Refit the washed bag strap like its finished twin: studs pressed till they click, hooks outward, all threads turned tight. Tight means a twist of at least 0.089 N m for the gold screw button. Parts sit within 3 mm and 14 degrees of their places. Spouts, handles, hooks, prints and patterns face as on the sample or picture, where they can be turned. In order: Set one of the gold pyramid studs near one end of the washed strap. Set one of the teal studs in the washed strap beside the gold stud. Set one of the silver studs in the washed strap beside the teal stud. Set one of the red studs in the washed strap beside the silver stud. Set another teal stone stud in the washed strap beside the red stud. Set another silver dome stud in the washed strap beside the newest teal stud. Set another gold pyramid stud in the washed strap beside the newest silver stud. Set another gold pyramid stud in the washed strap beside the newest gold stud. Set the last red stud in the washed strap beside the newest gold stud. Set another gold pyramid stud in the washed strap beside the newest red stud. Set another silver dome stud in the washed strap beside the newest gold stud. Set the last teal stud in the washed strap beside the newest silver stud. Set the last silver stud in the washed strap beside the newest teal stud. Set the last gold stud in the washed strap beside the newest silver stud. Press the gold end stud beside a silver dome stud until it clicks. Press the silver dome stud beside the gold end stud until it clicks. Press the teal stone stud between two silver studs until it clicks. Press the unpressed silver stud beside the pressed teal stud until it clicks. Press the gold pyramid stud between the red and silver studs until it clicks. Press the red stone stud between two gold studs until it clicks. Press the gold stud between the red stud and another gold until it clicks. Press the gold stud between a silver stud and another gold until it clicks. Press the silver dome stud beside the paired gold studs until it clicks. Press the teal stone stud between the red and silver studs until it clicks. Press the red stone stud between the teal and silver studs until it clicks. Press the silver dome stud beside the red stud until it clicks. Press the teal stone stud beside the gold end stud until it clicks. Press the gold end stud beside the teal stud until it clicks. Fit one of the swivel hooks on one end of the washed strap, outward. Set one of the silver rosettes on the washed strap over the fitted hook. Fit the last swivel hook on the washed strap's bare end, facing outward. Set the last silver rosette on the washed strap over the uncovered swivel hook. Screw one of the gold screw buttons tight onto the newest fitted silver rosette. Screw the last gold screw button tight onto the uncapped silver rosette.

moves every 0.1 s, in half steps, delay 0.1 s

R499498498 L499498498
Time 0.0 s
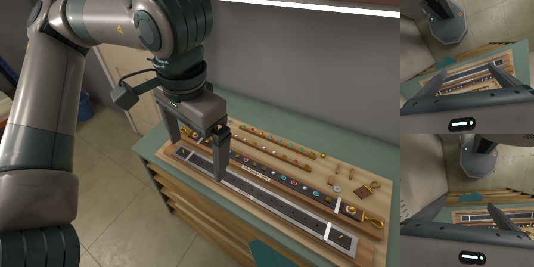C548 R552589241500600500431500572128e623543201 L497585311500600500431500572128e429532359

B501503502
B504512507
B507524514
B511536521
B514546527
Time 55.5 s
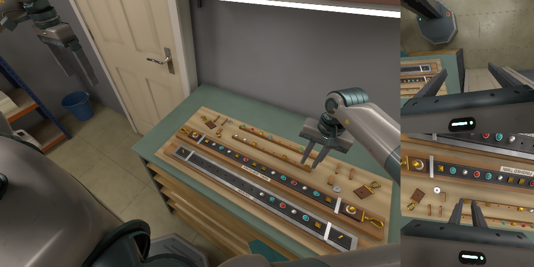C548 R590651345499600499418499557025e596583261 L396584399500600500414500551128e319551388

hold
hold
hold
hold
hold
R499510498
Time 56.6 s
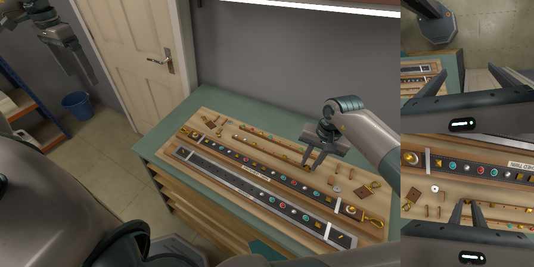C548 R591657346500600500418500557025e596585261 L396584399500600500414500551128e319551388

hold
R499502498
hold
R499500498500500500475
hold
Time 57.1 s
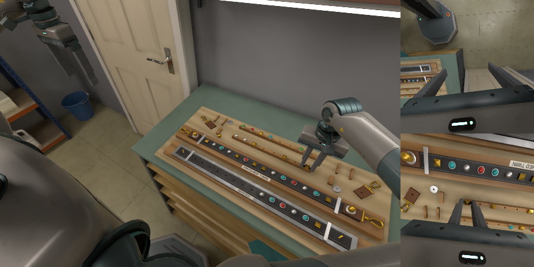C548 R591658346500600500418500557014e596586261 L396584399500600500414500551128e319551388

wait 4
R499490498
R499478498
R495458496
R486444492
R456440482
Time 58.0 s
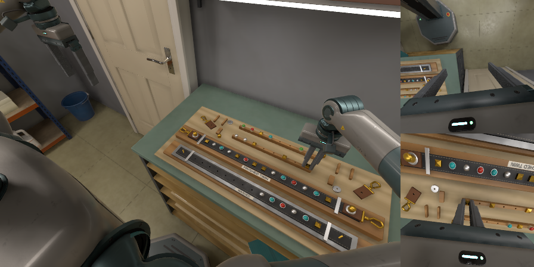C548 R590656346500600500418500557013e596585261 L396584399500600500414500551128e319551388

R426446470
R394464459
R374480449e502494487
R364492444e500500493
R360498441e499498503
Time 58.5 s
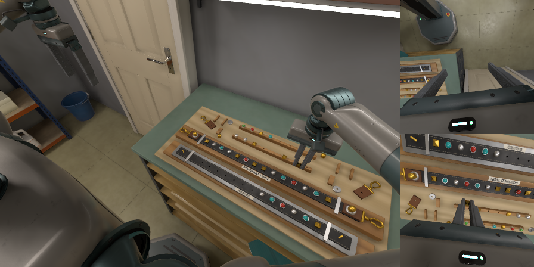C548 R573646339501600501418500557013e597581257 L395584399500600500414500551128e319551388

R361500443e499506510
R365500445e498508520
R378500452
R396500457
R422502467
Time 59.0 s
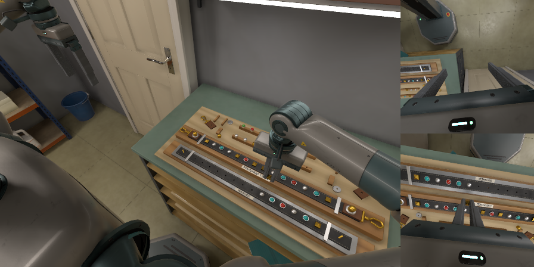C548 R549646330501600501418500557013e596582259 L395584399500600500414500551128e319551388

R443504475
R467504484
R483506491
hold
R496502498
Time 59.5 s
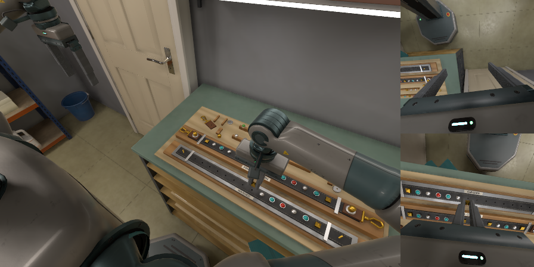C548 R538647325500600500418500557013e596584263 L395584399500600500414500551128e319551388

hold
hold
hold
R501512497
R499524498
R499532498
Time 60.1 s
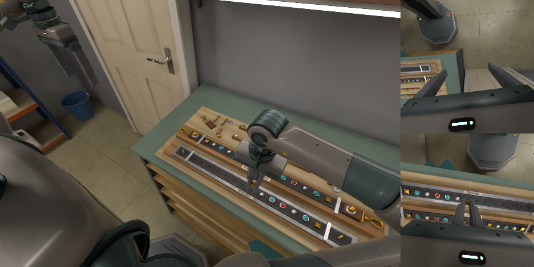C548 R537648325500600500418500557013e596584263 L395584399500600500414500551128e319551388

R499530498
R502522499
R501518497
R501514497
R499514498
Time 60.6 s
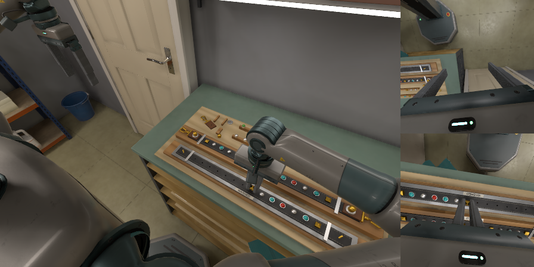C548 R537653325500600500418500557013e595587263 L395584399500600500414500551128e319551388

R499512498
R499512498
hold
hold
hold
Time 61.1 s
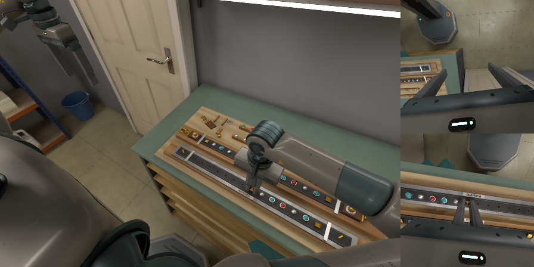C548 R537656325500600500418500557013e595589263 L395584399500600500414500551128e319551388

R499500498500500500510
R499500498498500501508
hold
R501498497500500500500
R501490497
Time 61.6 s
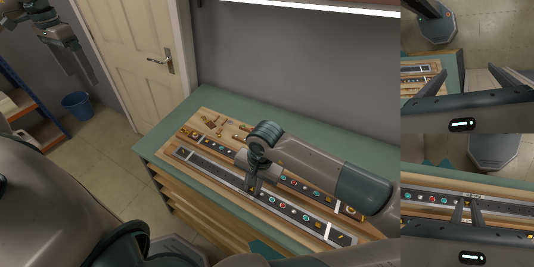C548 R537656325500600500418500557021e595589263 L395584399500600500414500551128e319551388

R501478497
R510464508500500500504
R528456523
R553460545
R577474566e502478511
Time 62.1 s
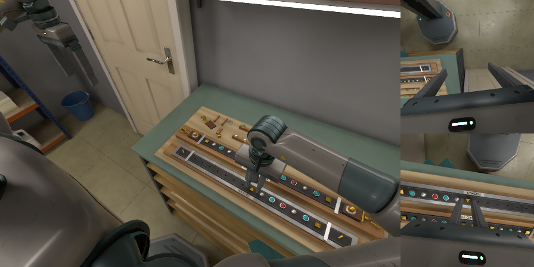C548 R539652326500600500418500557025e595587263 L395584399500600500414500551128e319551388

R593486582e500482519
R603494590
R605496591
R604498589
R595500581
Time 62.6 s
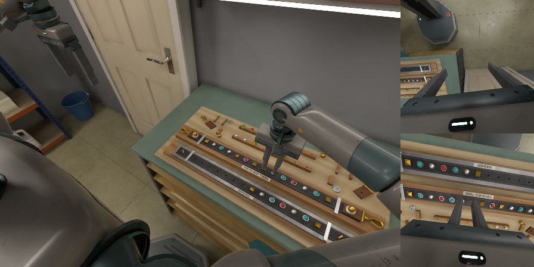C548 R558648344499600499418500557025e595583269 L396584399500600500414500551128e319551388

R582506572
R565512554
R546518538
R527520521
R512516509
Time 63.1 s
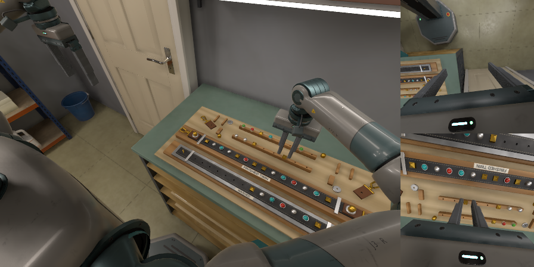C548 R573651357499600499418500557025e593584275 L395584399500600500414500551128e319551387

R505510501
hold
hold
hold
hold
hold
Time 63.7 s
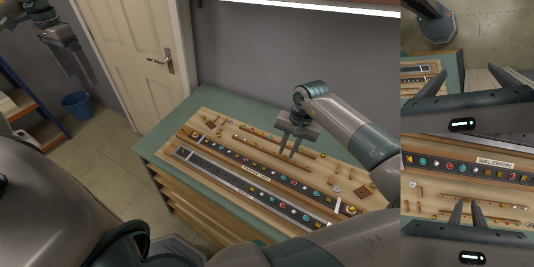C548 R574653358500600500418500557025e593585275 L395584399500600500414500551128e319551387

R499510498
R499522498
R499528498
R500526500
R499518498
R499512498
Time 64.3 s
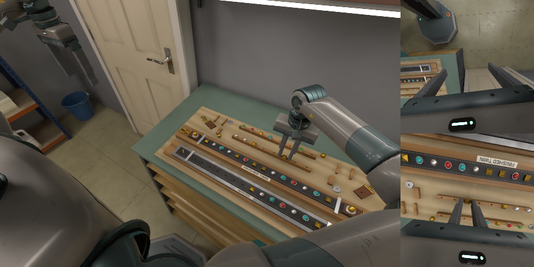C548 R574657358500600500418500557025e593587275 L395584399500600500414500551128e319551387

hold
hold
hold
R501498497500500500475
hold
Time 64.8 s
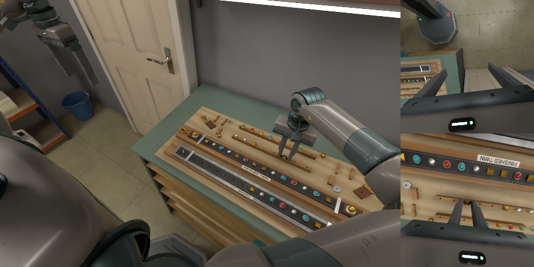C548 R574658358500600500418500557025e593587275 L395584399500600500414500551128e319551387

hold
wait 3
R499490498
R499480498
R495464496
R490450492
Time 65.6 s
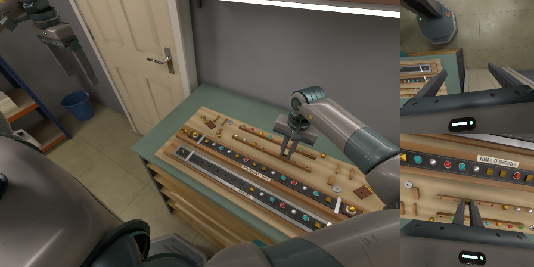C548 R574656358500600500418500557013e593586275 L395584399500600500414500551128e319551387

R468442477
R444444461
R416458445e508480479
R397476433
R387490428
